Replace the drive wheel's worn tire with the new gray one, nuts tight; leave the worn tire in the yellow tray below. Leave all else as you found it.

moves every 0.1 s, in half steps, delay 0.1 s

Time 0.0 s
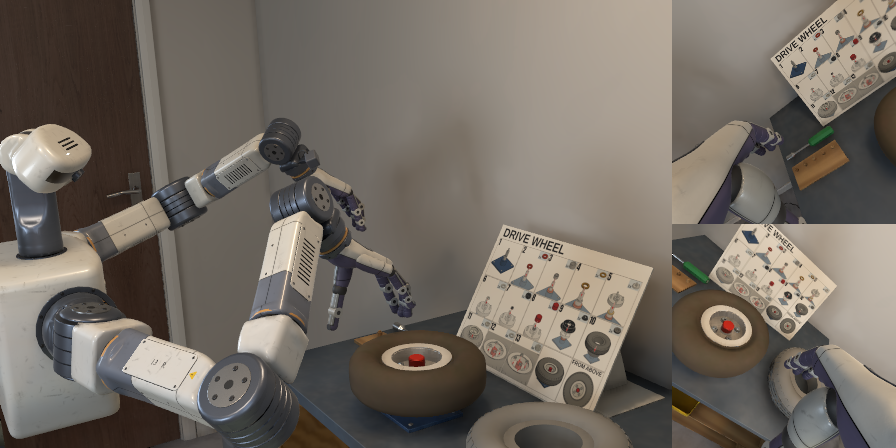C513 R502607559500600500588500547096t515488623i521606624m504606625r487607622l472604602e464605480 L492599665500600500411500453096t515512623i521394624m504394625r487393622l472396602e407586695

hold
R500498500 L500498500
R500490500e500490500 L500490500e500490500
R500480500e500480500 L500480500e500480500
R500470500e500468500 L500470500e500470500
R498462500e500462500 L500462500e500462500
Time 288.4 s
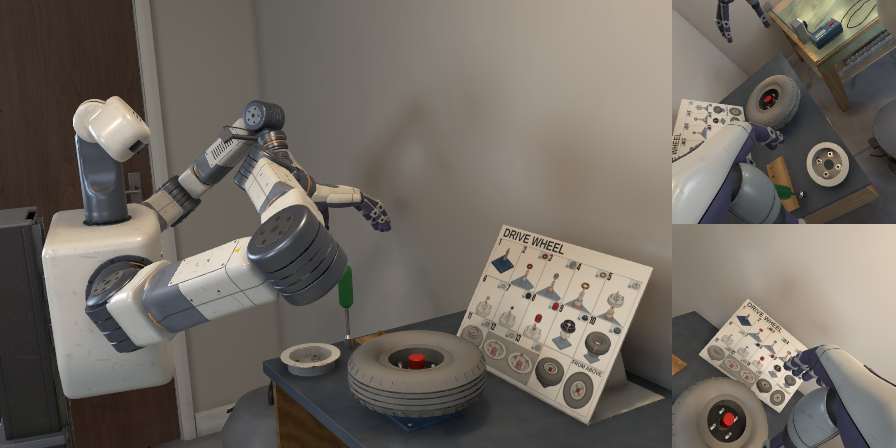C513 R499585598532593517580464548096t515490624i521603625m504603625r488603621l473599605e481562496 L463592690495600507450492586096t515512623i524394624m506394626r490460566l478461560e396590734

R500458500e500458500 L500460500e498458500
R500458500e500458500 L500458500e500458500
R500458500e500458500 L500458500e500458500
R500460500e500458500 L500458500e500458500
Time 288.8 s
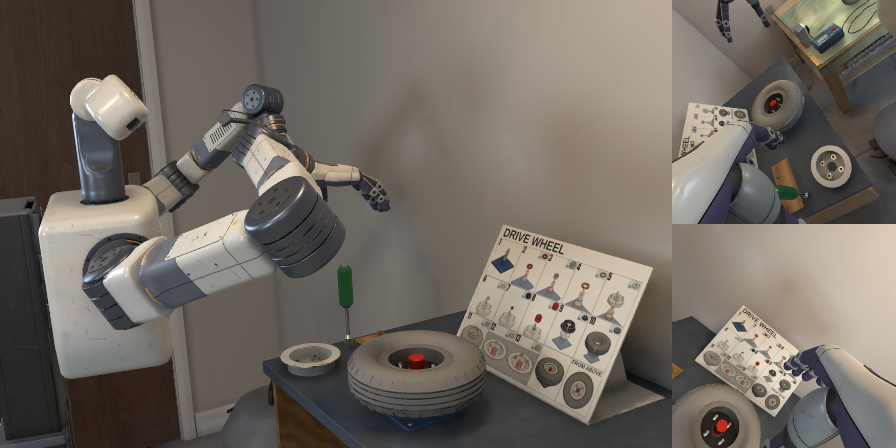C513 R499576598532593517580464548096t515490624i521603625m504603625r488603621l473599605e481553496 L463584690495600507450491586096t515512623i524394624m506394626r490460566l478461560e396582734

R500456500e500456500 L500454500e500456500
R500456500e500456500 L500456500e500456500
R500454500e500456500 L500456500e500456500
R500458500e500458500 L500458500e500458500
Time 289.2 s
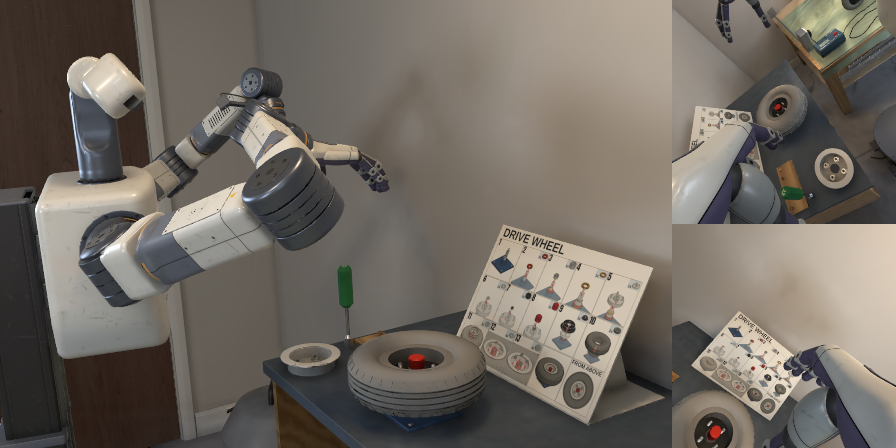C513 R499567598532593517580464548096t515490624i521603625m504603625r488603621l473599605e481544496 L463575690495600507450491586096t515512623i524394624m506394626r490460566l478461560e396573734

R500456500e500458500 L500456500e500458500
R500460500e500458500 L500460500e500458500
R500460500e500458500 L500460500e498458500
R500460500e500458500 L500460500e498458500
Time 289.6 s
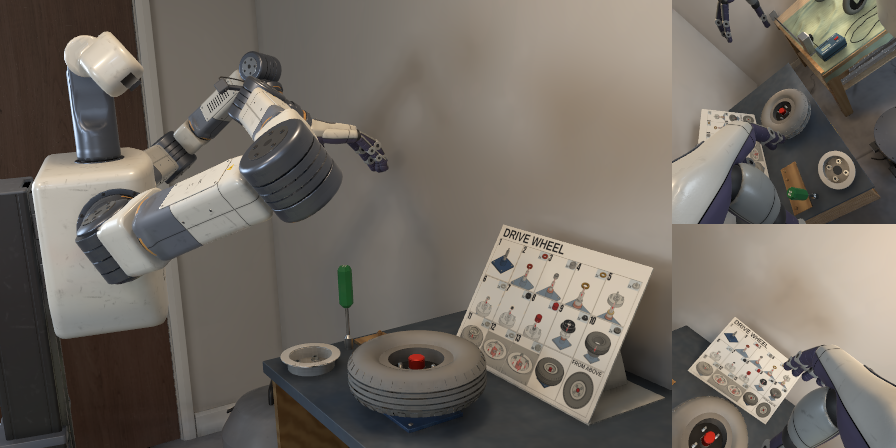C513 R499559598532593517580464548096t515490624i521603625m504603625r488603621l473599605e481536496 L463567690495600507450491586096t515512623i524394624m506394626r490460566l478461560e396564734

R500456500e500458500 L500456500e500458500
R500458500e500458500 L500458500e500458500
R500458500e500458500 L500458500e500458500
R500458500e500458500 L500458500e500458500
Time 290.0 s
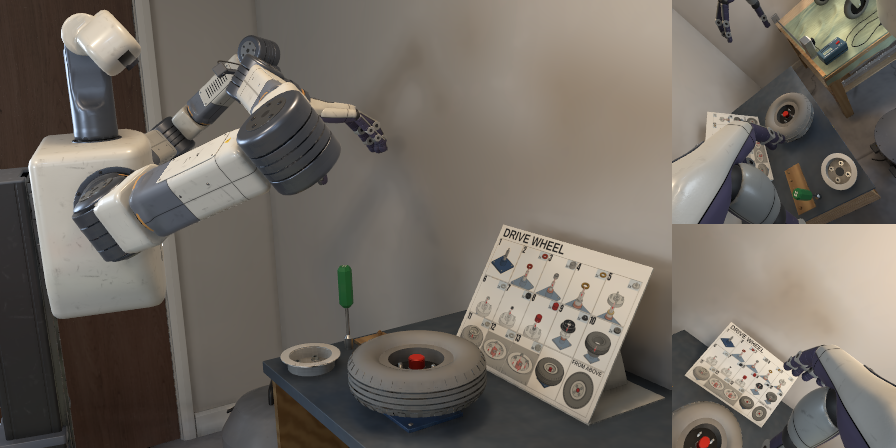C513 R499550598532593517580464548096t515490624i521603625m504603625r488603621l473599605e481527496 L463558690495600507450492586096t515512623i524394624m506394626r490460566l478461560e396556734

R500458500e500458500 L500458500e500458500
R500458500e500458500 L500458500e500458500
R500458500e500458500 L500458500e500458500
R500462500e502460500 L500462500e498460500
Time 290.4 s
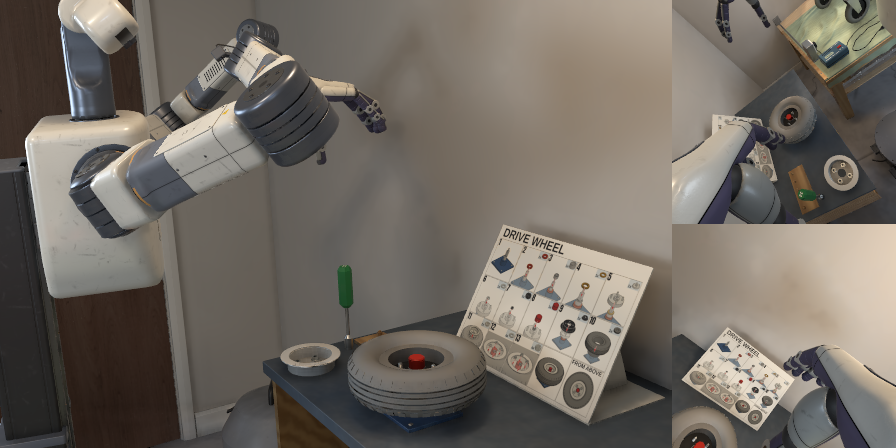C513 R499542598532593517580464548096t515490624i521603625m504603625r488603621l473599605e481519496 L463549690495600507450492586096t515512623i524394624m506394626r490460566l478461560e396547734

R500468500e502460499 L500468500e492460500
R500476500e500468498 L500476500e494468500
R500484500e500480500 L500484500e496480501
hold
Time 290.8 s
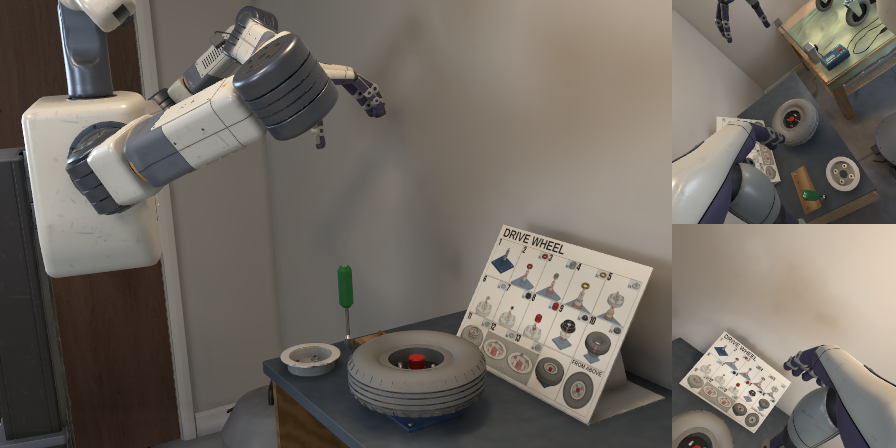C513 R499537598531593517580464548096t515490624i521603625m504603625r488603621l473599605e481512496 L463544690495600507450491586096t515512623i524394624m506394626r490460566l478461560e395541734

hold
R500498500 L500498500
hold
hold
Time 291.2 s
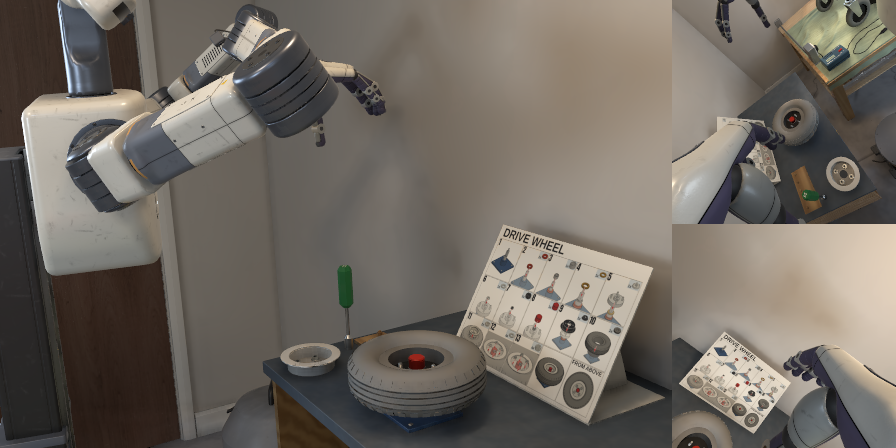C513 R499536598532593517580464548096t515490624i521603625m504603625r488603621l473599605e481512496 L463544690495600507450492586096t515512623i524394624m506394626r490460566l478461560e395541734

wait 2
Ri499501500m499488500r500494501l499503499
Rt500499499i497502499m500458486r500466496l501486504
Rt500498499i495502499m501448467r501444476l505454497
Rt500497499m502459456r502449451l507440471
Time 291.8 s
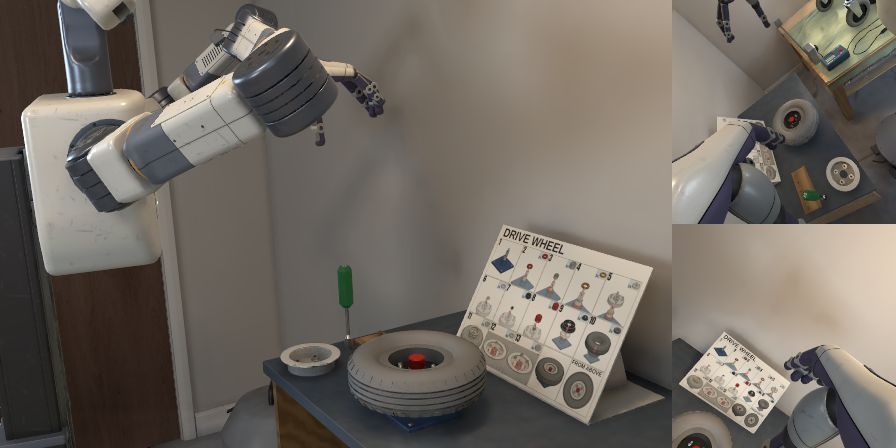C513 R499536598532593517580464548082t515490624i519603625m504572618r488579620l474590608e481512496 L463544690495600507450492586096t515512623i524394624m506394626r490460566l478461560e395541734

Rm502482468r500473452l504461454
Ri499502499r501493475l501487463
Rm500498493
Rm500500495r501500498l501500497
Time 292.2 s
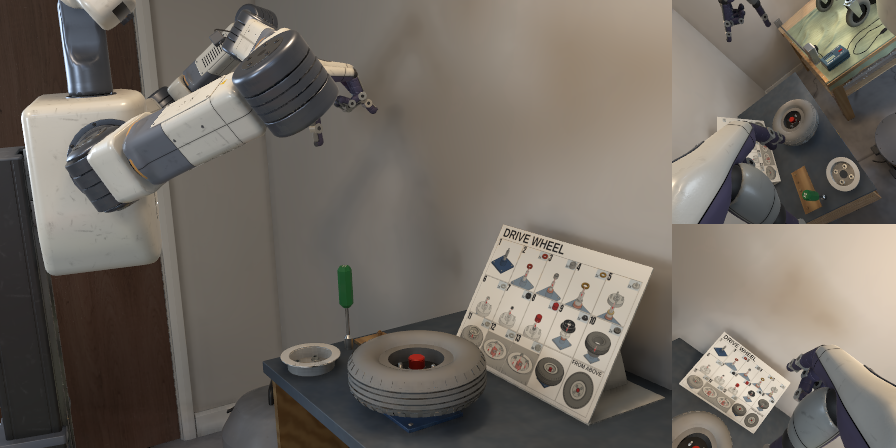C513 R499536598532593517580464548071t515487623i516604624m506543578r490539570l478538564e481512496 L463544690495600507450492586096t515512623i524394624m506394626r490460566l478461560e395541734

Rl501500498
Rr500500498
Rr500500498l500500498
hold
Rr500501499l500500499
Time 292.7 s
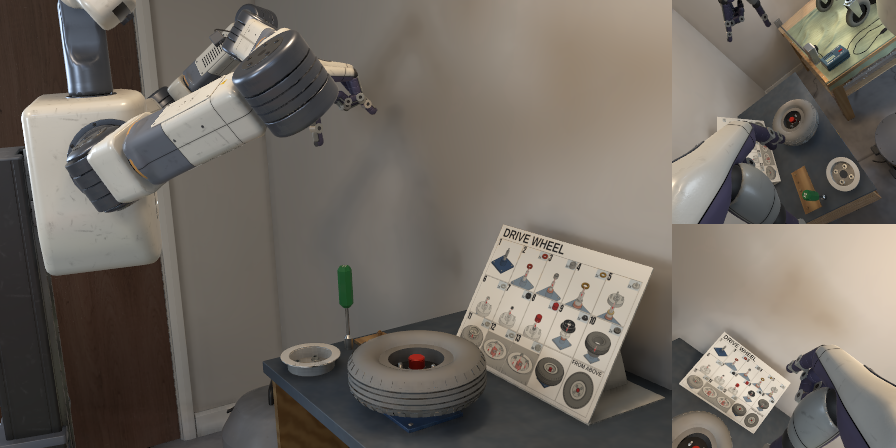C513 R499536598532593517580464548071t515487623i515603625m506544574r490540566l479539560e481512496 L463544690495600507450491586096t515512623i524394624m506394626r490460566l478461560e395541734

Rr500501499l500501499
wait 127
Li499500500m500503500
Li497500500m499524497
Li494500500m499551480
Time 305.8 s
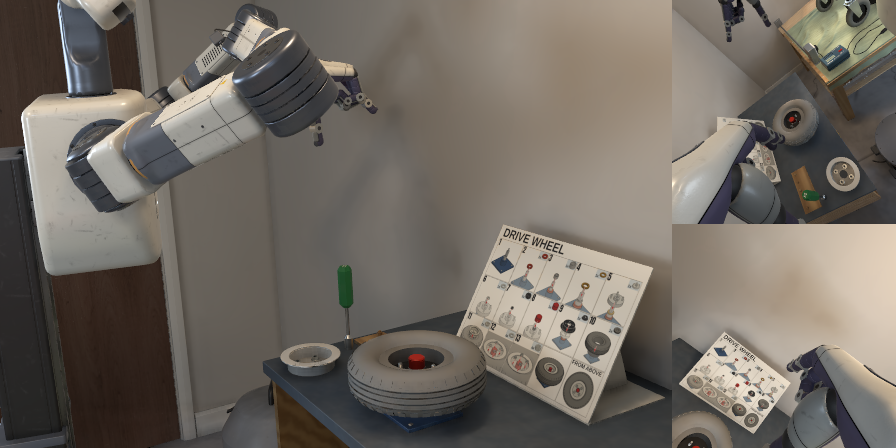C513 R499536598532593517580464548071t515487623i515604624m506544574r490540566l479539560e481512496 L463544690495600507450491586096t515513623i523394624m506402625r490460566l478461560e395541734

Li493500499m500552461
Lm500534459
Li497500500
hold
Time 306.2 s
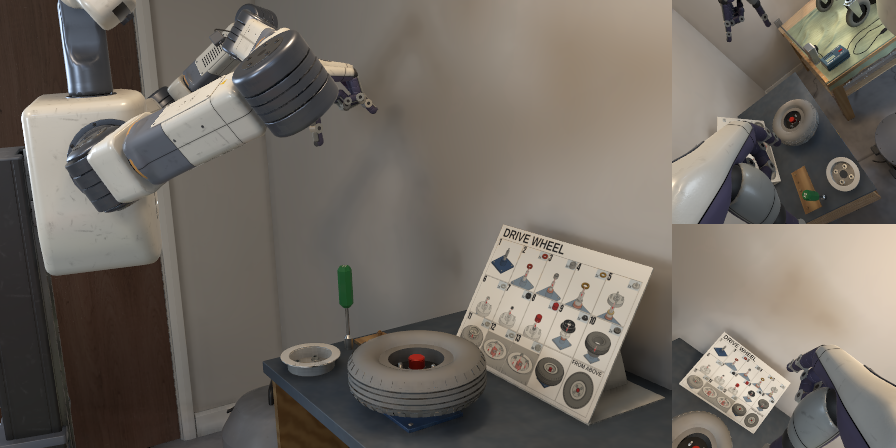C513 R499536598532593517580464548071t515487623i515604624m506544574r490540566l479539560e481512496 L463544690495600507450492586073t515513623i516394623m506456582r490460566l478461560e395541734

Lm501501493
hold
hold
L501514496500498500500t500484502i500510502
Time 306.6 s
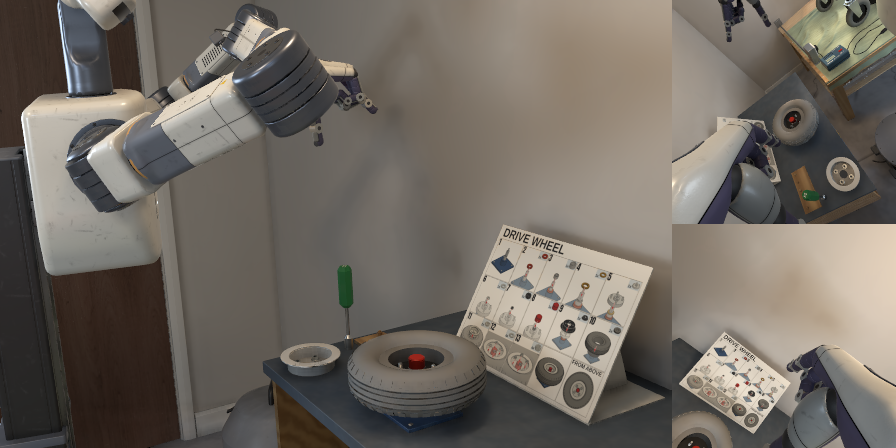C513 R499536598532593517580464548071t515487623i515604624m506544574r490540566l479539560e481512496 L463544690495600507450491586072t515513623i515395624m507457575r490460566l478461560e395541734

L504532493500494500500t500483502i500511502
L505560487499488498500t500486501i500514501
L505584481497484497500t500491500i500511500
R500500500 L506610475497480495500t500490499i500510499
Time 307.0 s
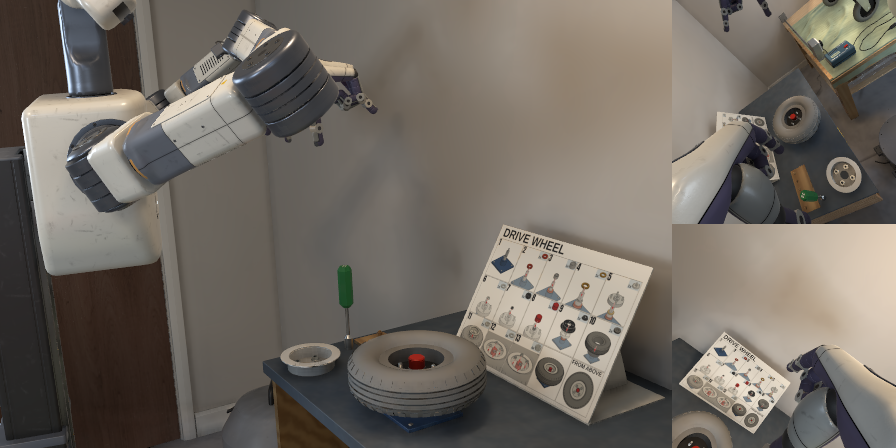C513 R499536598531593517580464548071t515487623i515604624m506544574r490540566l479539560e481512496 L464555687496600506444493583045t515494625i515411626m507457575r490460566l478461560e389543735

L510626470497478495500t500489500i500510500
L510632468497476495500t500489500i500511500
L510634468497476495500t500490500i500512500
L510632468497476495500t500491500i500512500
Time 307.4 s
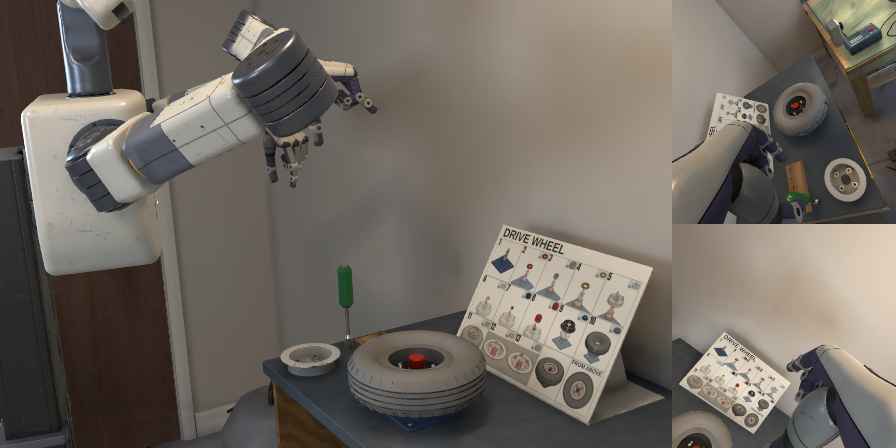C513 R499536598532593517580464548071t515487623i515604624m506544574r490540566l479539560e481512496 L466581681498600504431495572025t515481625i515425626m507457575r490460566l478461560e381546735

L510632468495476495500t500491500
L510632470495476495500t500497500i500506500
L510632470497476495500t500496500e515530498
L510634468497476495500t501492498i501509498m500500499r500500499l501500499
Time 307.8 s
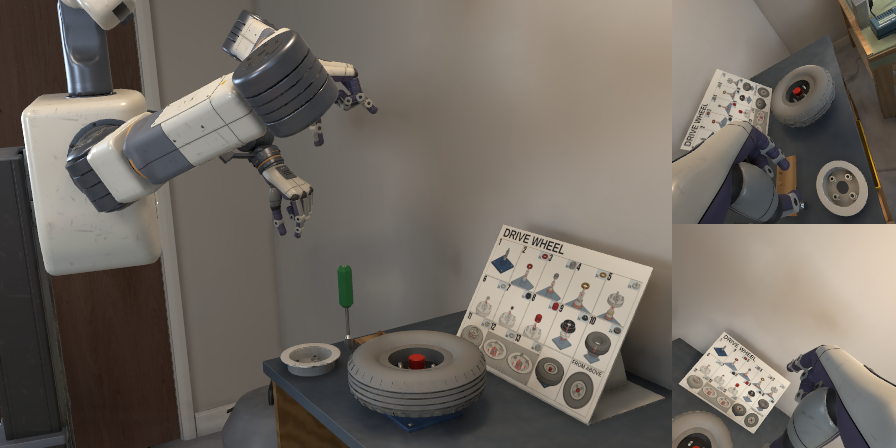C513 R499536598532593517580464548071t515487623i515604624m506544574r490540566l479539560e481512496 L468607675500600501420499560014t515474625i515434626m507457575r490460566l478461560e381551734

L513634466497476495500t500497500i500501500r500499500l501500500
L511636466497474495500
L510632468498474493500r500500501
L510630470498476493500
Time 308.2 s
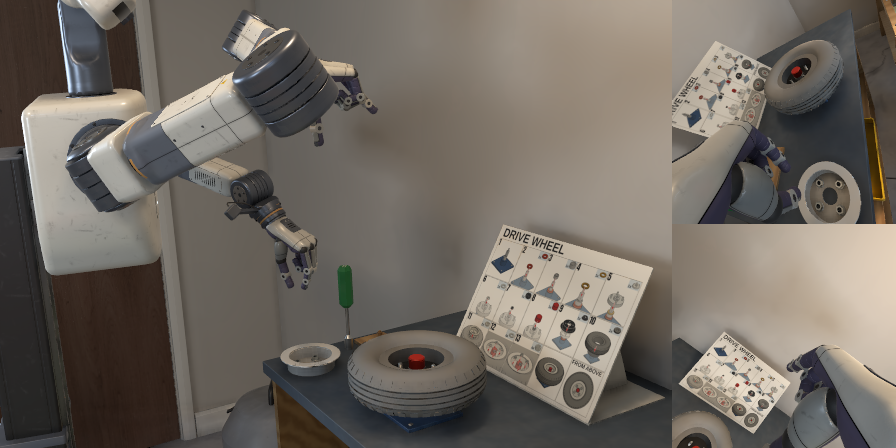C513 R499536598532593517580464548071t515487623i515604624m506544574r490540566l479539560e481512496 L470634668503600499411503546010t515471625i516436626m507457574r490460566l479461560e387564732

L509626471497478495500
L508612475499480498500
L507594481499484498500
L507570489
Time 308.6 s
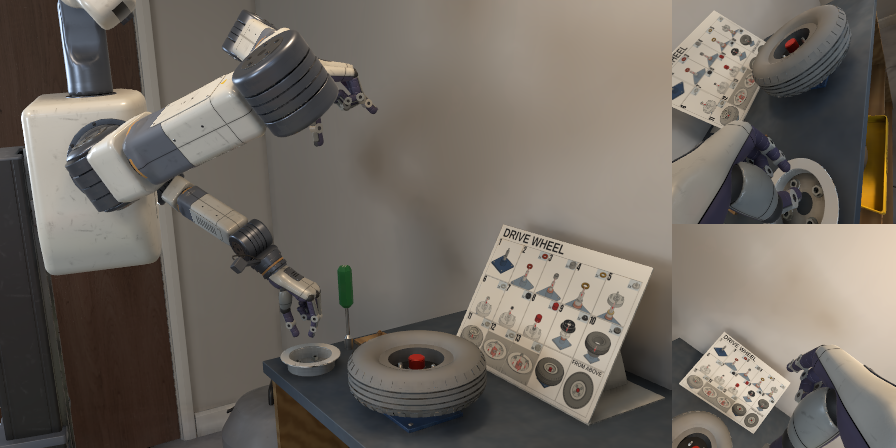C513 R499536598532593517580464548071t515487623i515604624m506544574r490540566l479539560e481512496 L472657663505600498406505533010t515471625i516435626m507457574r490460566l479461560e389581725

L503548495500496498500
L500528498
L500516500
hold
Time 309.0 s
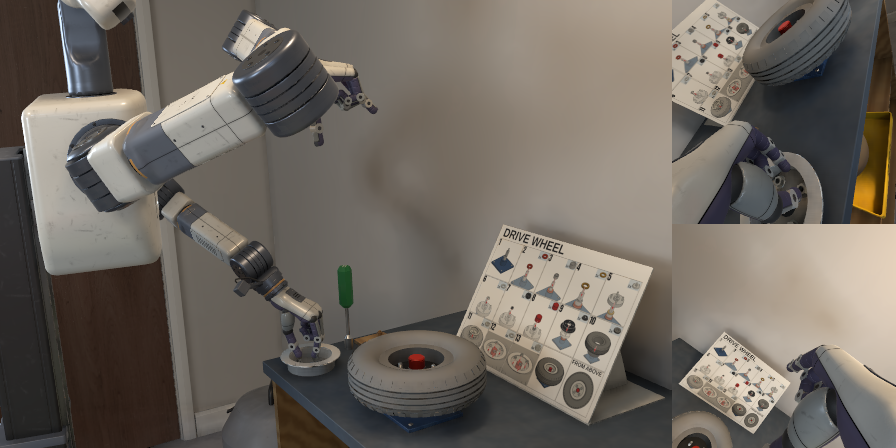C513 R499536598532593517580464548071t515487623i515604624m506544574r490540566l479539560e481512496 L472664662506600498405506531010t515471625i516435626m507457574r490460566l479461560e389586722

hold
L500500500
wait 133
R503502513501494504500t500508502i499495501 L500492500t500506500i500494500
R504504532502486509500 L500484502t500518500i500482500
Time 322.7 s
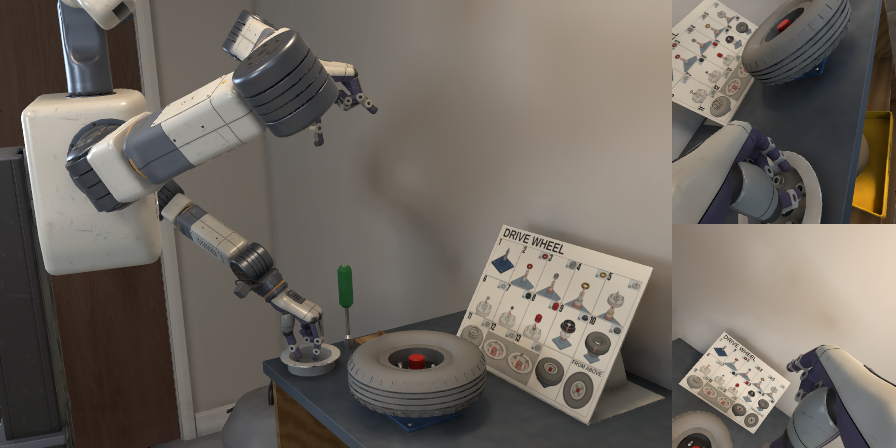C513 R499536598531593517580464548071t515488623i515604624m506544574r490540566l479539560e481512496 L472664662506600498405506531010t515471625i516435626m507457574r490460566l479461560e389586722

R510506558502476515500t500505501i500498500 L498474508500504500500t500529500i500472500
R512510582503466521500t500511502i500495501m500500499r500500499l500500499 L497470514501510502500t500527499i500474499
R515518603505456528500t500501500i500503499m500500501r499500500 L493476527503520503500t500517499
R514526613505450528500t500510502i500496501m500500499r500500499e544534569 L488486538505530505500
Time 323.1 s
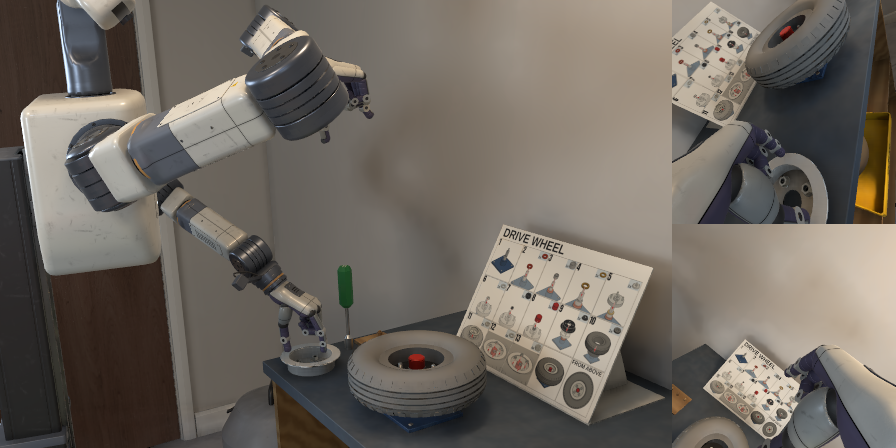C513 R500538611516596523574473562054t515499625i515592627m506544574r490540566l479539559e488516505 L471659664505600498407505536055t515501625i515405625m507457574r490460566l479461560e389580726

R510542606502454523500t501520501i501485501m500500497r500500497l500500497e540534568 L486494548505536505500
R500562589500460516500t501530500i501475501l501500497 L485496550504538507500
R485586564494470507500i501479499m500500497r500500497 L483496551504538507500
R476606543492476498500t499478498i499521497m500500502r500500502l500500502 L483496551505538505500e516442517
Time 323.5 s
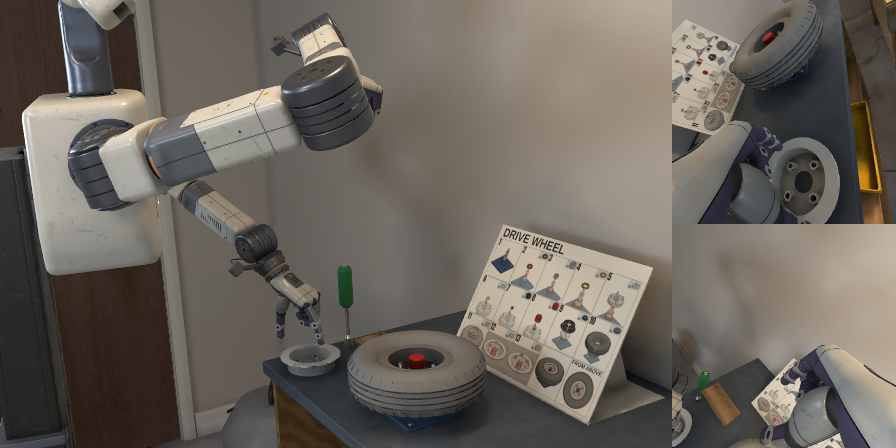C513 R501548631494597525555483582021t516522626i516573629m506544571r490540563l479539557e495523518 L468658673501600501418500558060t515505624i516402625m507457574r490460566l479461560e392567731

R470620529489480493500i499529497r500500502l500500502 L481496551505540505500
R467626523488484491500r500500502 L483496549504538507500
R467628523486486488500t500491498m500500502r500500502l500500501e513540538 L484496545504538507500
R467628525486486488500 L485496544505536505500
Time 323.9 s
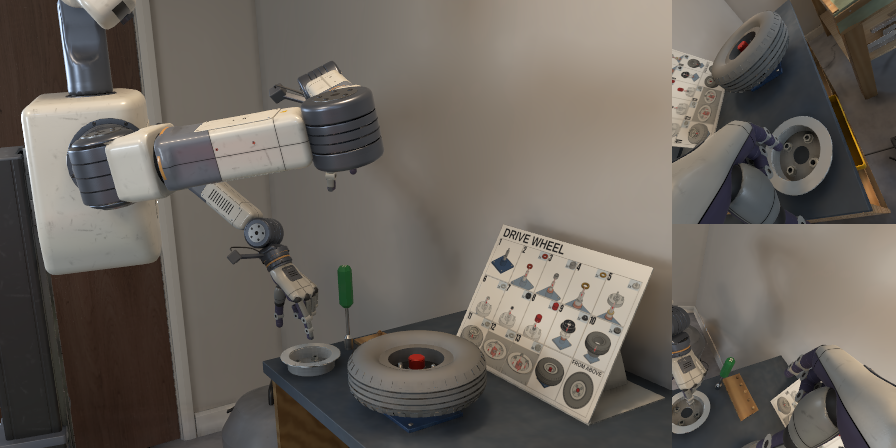C513 R495572637496599516543488589059t515497625i515598626m506544573r490540565l479539558e498533526 L465657684497600505436494577060t515505624i516402625m507457574r490460566l479461560e393560732

R467626525486484490500 L487498534503528505500
R467628523486484490500 L490500522501520504500
R470626521486484488500e504556555 L496500509
R468626521488486489500e501558554 Le504494501
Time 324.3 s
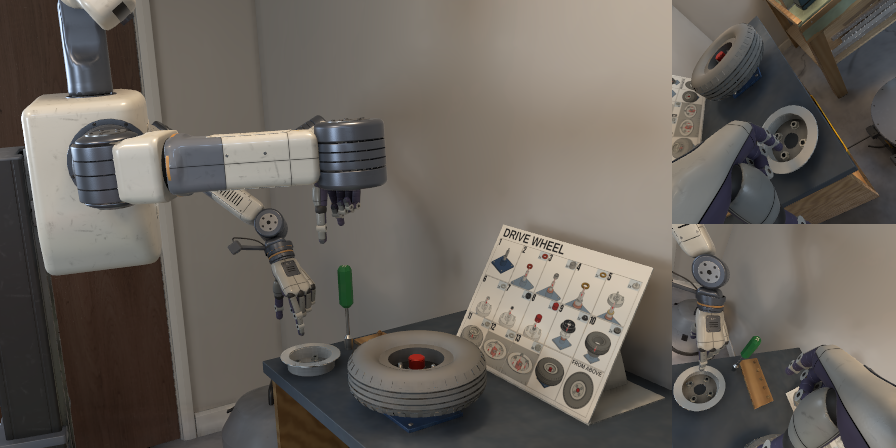C513 R488598641502600506532494595060t515495624i515598625m506544574r490540566l478539559e500544536 L462656690496600507451492587060t515505624i516402625m507457574r490460566l479461560e392561733

R467626523488486491500e496562555
R467626523486486490500e491566558
R467630523486484488500e486568561
R469624523488484489500e483564560
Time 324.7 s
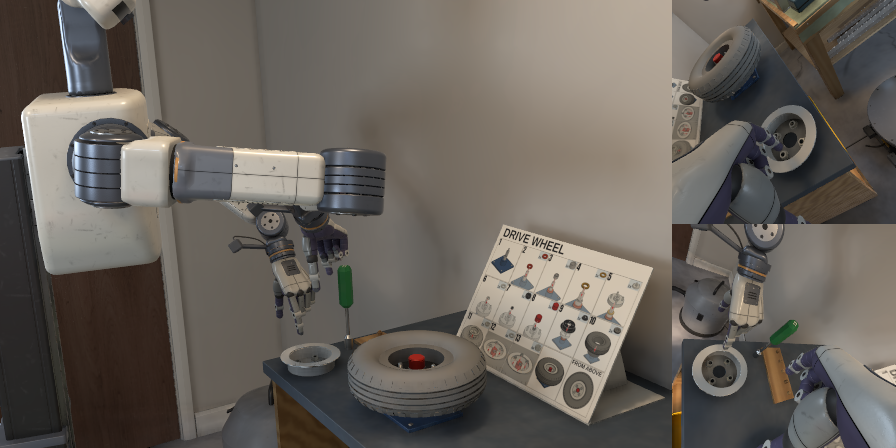C513 R482624645509600497522501598060t515495624i515598625m506544575r490540566l478539559e498556548 L462656690496600507451491587060t515505624i516402625m507457574r490460566l479461560e393559733

R472618520490486491500e478564554
R475610516489490493500e475562547
R482592514493494494500e476554535
R487572511497496495500e479544526
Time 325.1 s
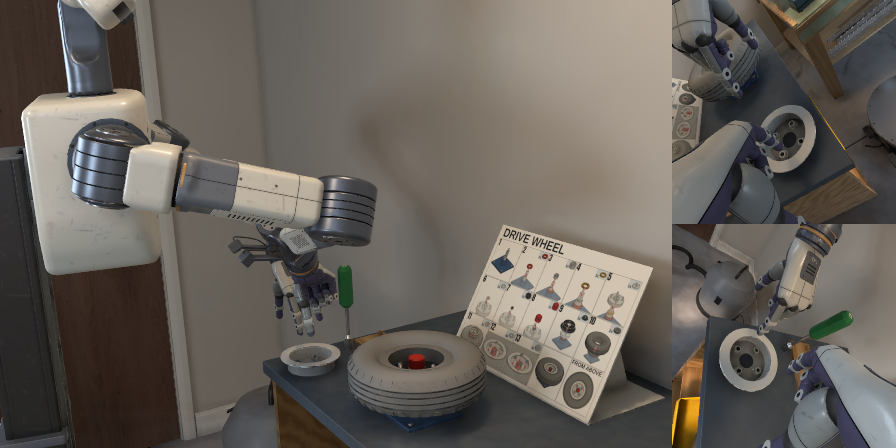C513 R477647649515598490513508599060t515495624i515598625m506544575r490540566l478539559e494569558 L462656690496600507451491587060t515505624i516402625m507457574r490460566l479461560e393559733

R495548505
R497530503
R500514500
hold
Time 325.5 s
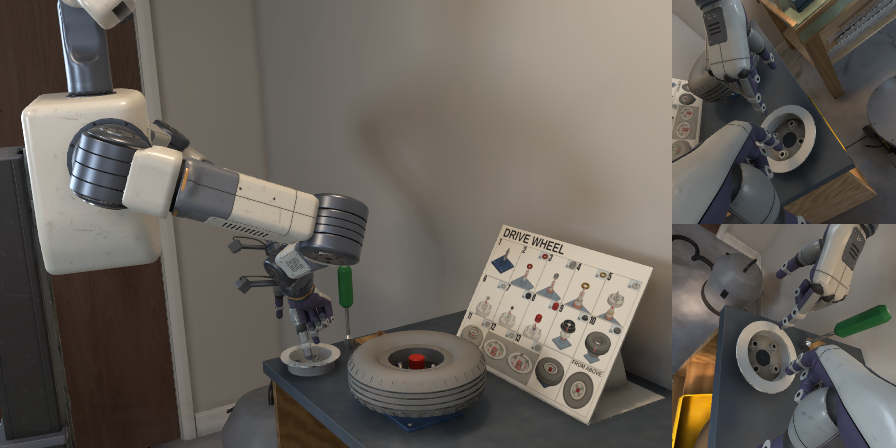C513 R476656650517598490512508599060t515495624i515598625m506544575r490540566l478539559e491573560 L462656690496600507451491587060t515505624i516402625m507457574r490460566l479461560e393559733

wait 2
R500500500
Lt500501500i501498500m499500504
Lt500503500i503496500m498495523
Lt500505499i506494500m498472544
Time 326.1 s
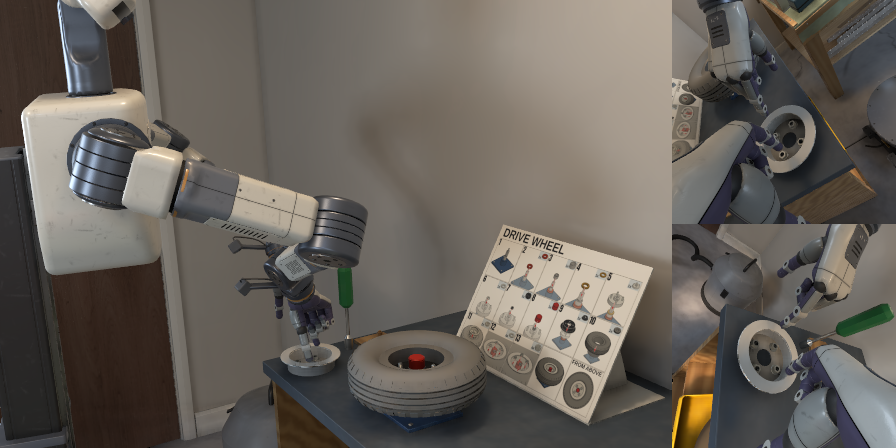C513 R476656650517598490512508599060t515495624i515598625m506544575r490540566l478539559e491573559 L462656690496600507451492587062t515506624i516401625m506457577r490460566l479461560e393559733

Lt500506498i507494499m501448543
Lt500504499i504497500m502449526
Lm501464507
Lm500483500
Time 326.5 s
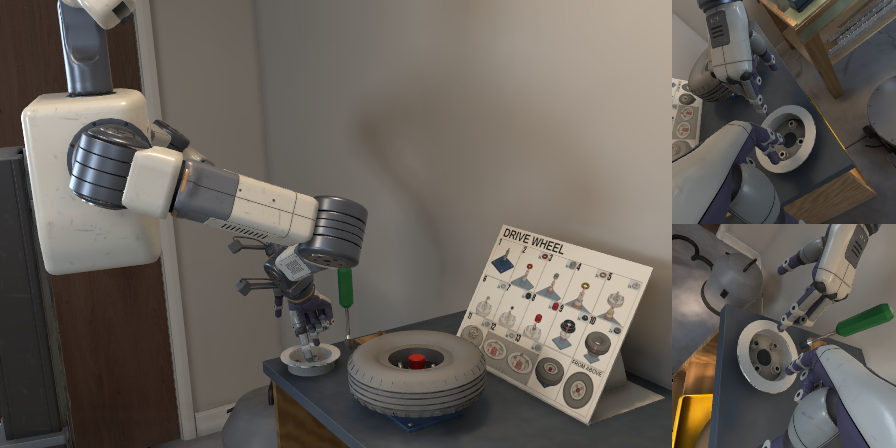C513 R476656650517598490512508599060t515495624i515598625m506544575r490540566l478539559e491573559 L462656690496600507451492587096t515512623i523395625m506405626r490460566l479461560e393559733

hold
hold
R500504500 L500504498t500496501i500508501m500505500
R500510500 L502510499m500505500
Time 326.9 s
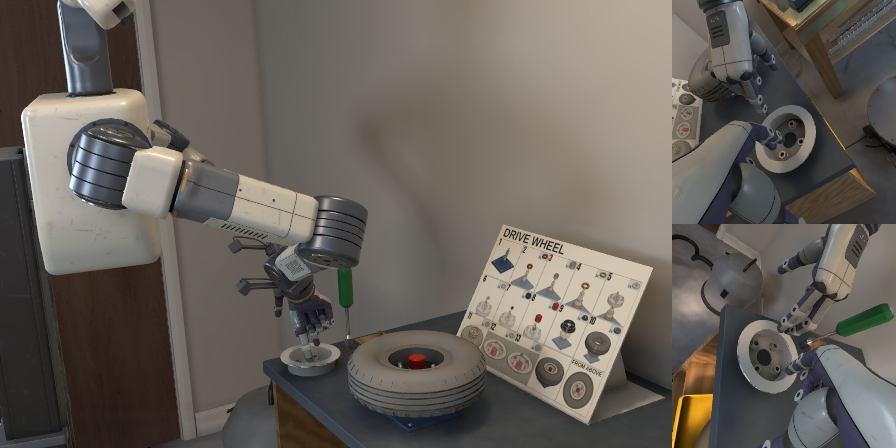C513 R476656650517598490512508599060t515495624i515598625m506544575r490540566l478539559e491573559 L462656690496600507451492587096t515512623i523394624m506394625r490460566l479461560e393559733

R500516500 L502516499t500494501m500505500
R500520500 L502520499t500495501i500502500m500501500
R500522502 L503522497500502498500t500487502i500505501m500505500r500500498l500500498
R500522502500498502500 L503522495t500499500i501499500m500502500r500500499l500500499
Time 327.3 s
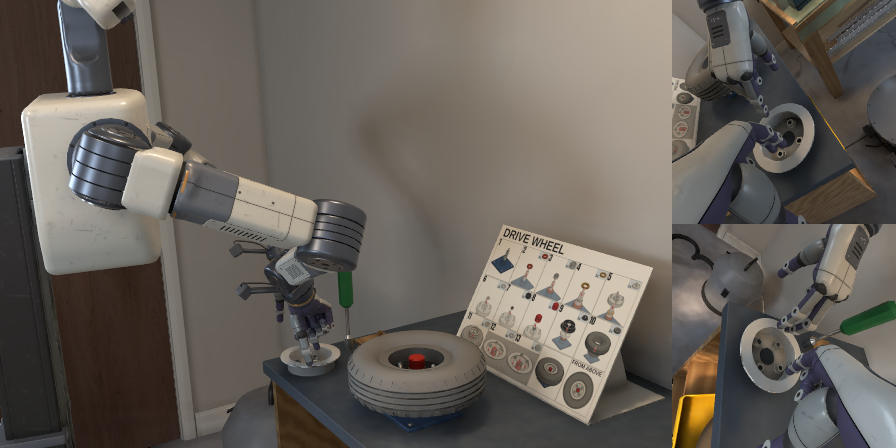C513 R476660650517598490512508599060t515495624i515598625m506544575r490540566l478539559e490576560 L463660690496600507451492587089t515505625i523403625m506399625r490460566l479461560e395562732

R500520502 L503520497
R502520500 L502520499r500500501l500500501
R500524500 L502524499i500499500
R500526500 L500526498
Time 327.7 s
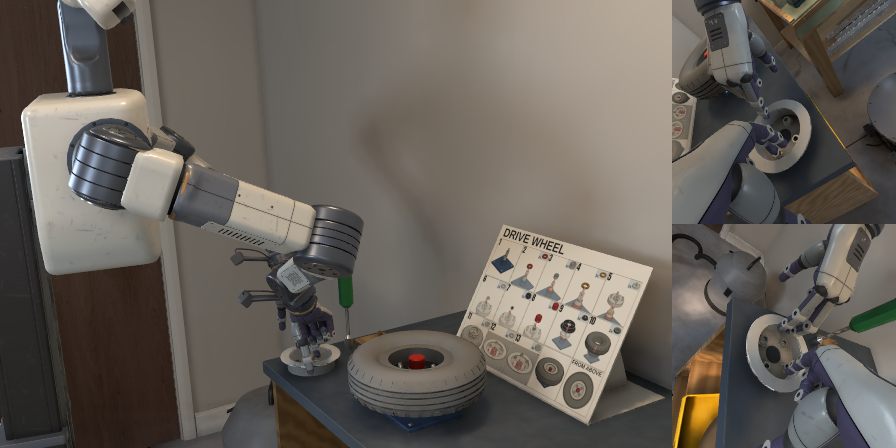C513 R476664650516598490511509599060t515495624i515598625m506544575r490540566l478539559e489578560 L463664689496600507452492587087t515504625i524402625m506401625r490460566l479461560e397564731

R500526500 L500526500502500500500
R500524500 L500524502
R503518497 L497518503
R504510493e500500498 L496510507
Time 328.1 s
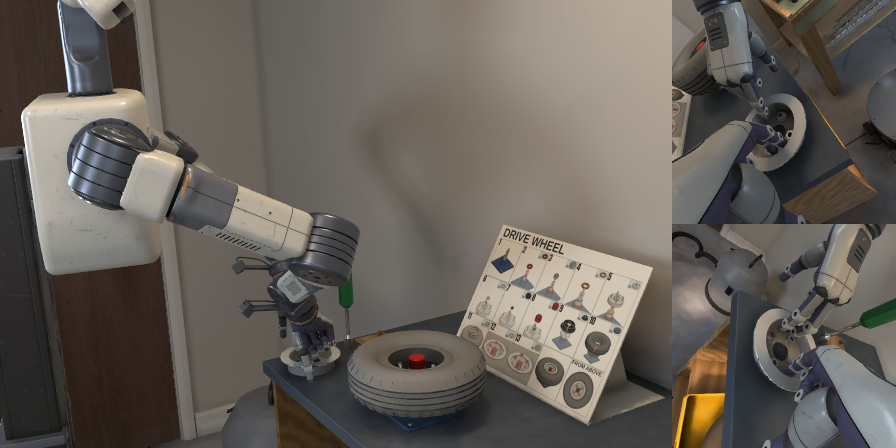C513 R476669650516598490511509599060t515495624i515598625m506544575r490540566l478539559e487581561 L463669689496600508452491587088t515504624i524401625m506401625r490460566l479461560e398567730

R507504487e506494493 L496504509
R508500486 L496500509
R507500487 L496500507
R507500489 L496500507
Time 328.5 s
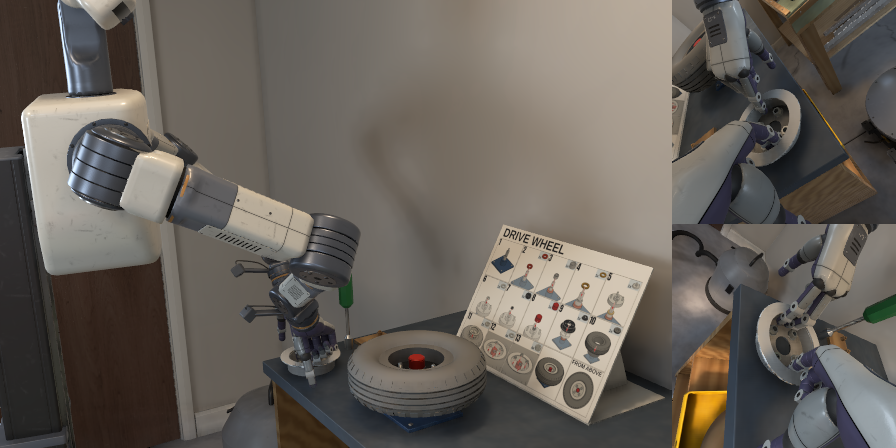C513 R477670648516598490511508599062t515495624i516601625m506544575r490540566l478539559e488580559 L462670690496600508452491587089t515504624i524400625m506400625r490460566l479461560e397567730

Ri499496501 Li500502501m500502500
Ri498494501 Li500504501
Ri498492501 Lm500504500
Ri498492502 Li499506501
R505498495i497491502 L497498503i499506501m500505500
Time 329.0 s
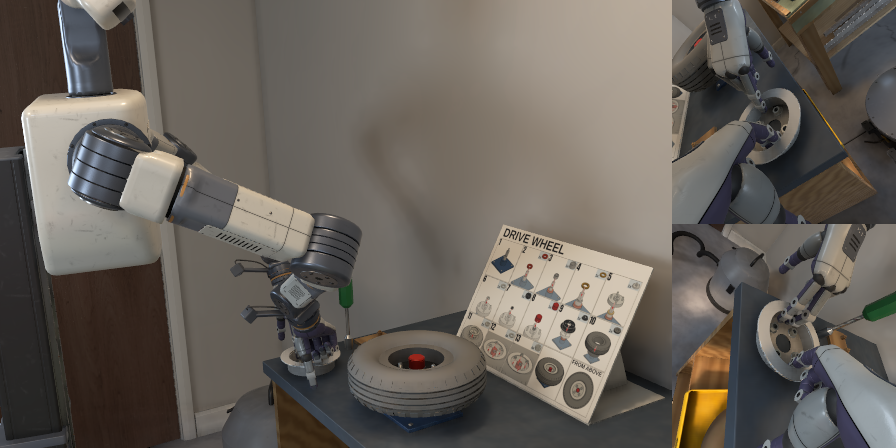C513 R477670647516598490511508599062t515496624i516603624m506544575r490540566l478539559e488580559 L462670691496600508452491587090t515504624i524399625m506399625r490460566l479461560e397567730

Ri497490502 Li500506501
R505496495 L499496506i500507501m500505500
Ri497489502 L499496506m500506501
R505496495i497489502 Li500507502
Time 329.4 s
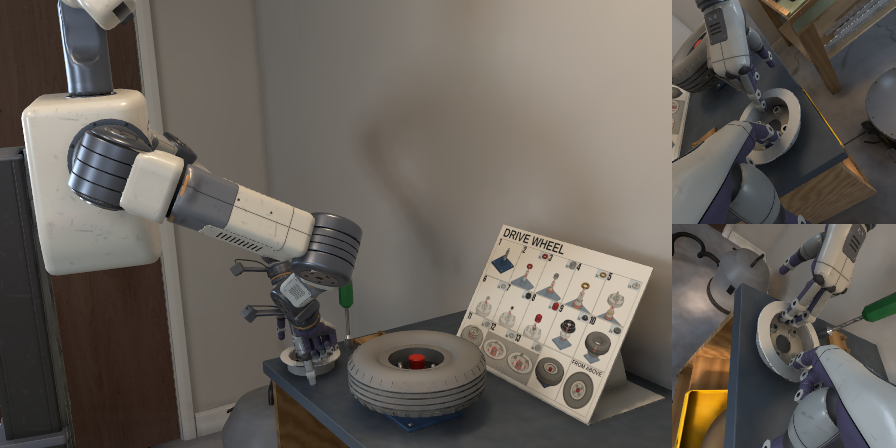C513 R477669647516598490510508599062t515496624i516602625m506544575r490540566l478539559e489580558 L462669691496600508452491587090t515504624i524400625m506399625r490460566l479461560e397567730

Ri497488502 L497498505i500507502m500507501
L497498505i500508502m500507500
Ri498487502
Li500509502m500508500
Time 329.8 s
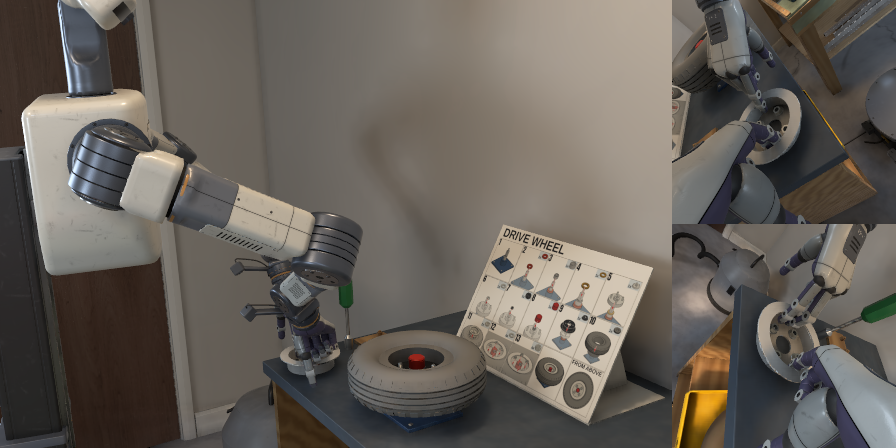C513 R477669648516598490510508599062t515496624i515601625m506544575r490540566l478539559e489580558 L462669691496600508452491587089t515504624i524400625m507400625r490460566l479461560e397566730

Ri497486502
Li499509501
R508496494 L497496505m500508500
R510488492i498486502 L497488503i499509501
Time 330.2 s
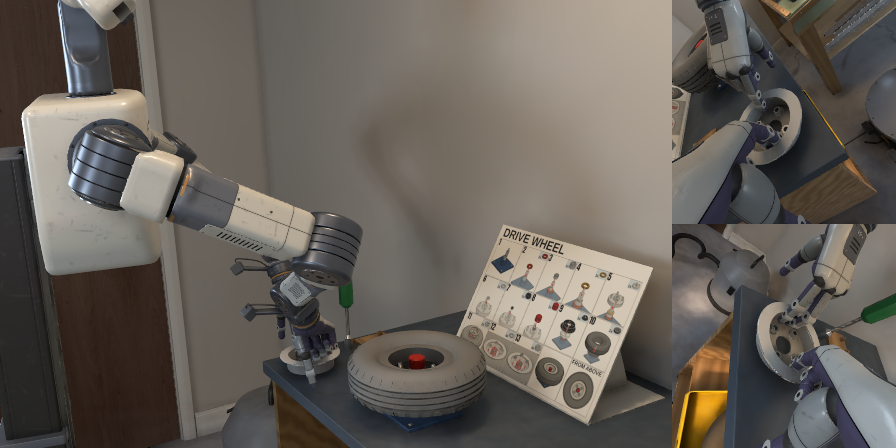C513 R477669648515598490510508599061t515496624i515600625m506544575r490540566l478539559e489580558 L462669690496600508452491587088t515504624i524401625m507401625r490460566l479461560e397566730

R513476489i498485502 L500476502500498502500
R516462486498502500500 L502462499
R524448477498500500500i498485502 L509450490500498502500
R533440467498500500500e529444468 L518440480500498500500i500509502m499508500
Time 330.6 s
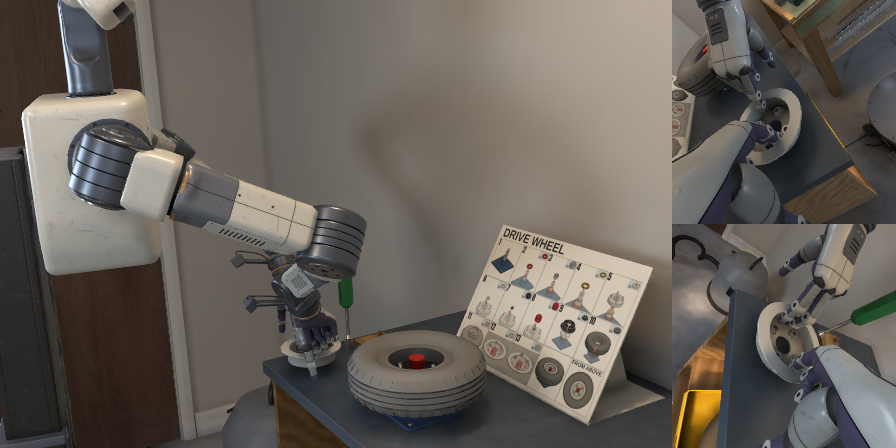C513 R479662646515598490509509599061t515496624i515599625m506544575r490540566l478539559e492575556 L464662689496600507451492587088t515505624i524401625m507401625r490460566l479461560e396563731

R543438455i498485502 L527436468500498500500
R551436445498502500500 L538436458500498502500
R558440436i498484502 L544440449
R561440431 L549440445e545488495
